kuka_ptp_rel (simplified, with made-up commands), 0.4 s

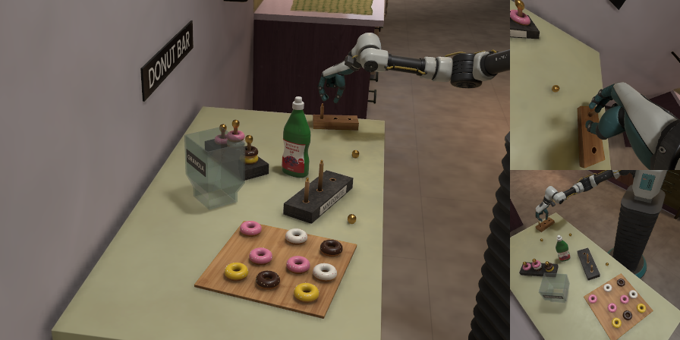R joints 15 59 77 35 -65 36, 453 -677 124, 4 -2 -100, 72 -70 4, 24, tips 15 27 124, 24 66 125, 6 66 125, -10 40 66, -21 39 60. Torso joints 451. Base. Camera 1190 1389 935, -20 -87 -45, -98 22 1

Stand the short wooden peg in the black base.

PTP_REL {A1 14.94, A2 -5.51, A3 -20.43, A4 -4.59, A5 4.82, A6 -13.51}
GRIP(23.4)
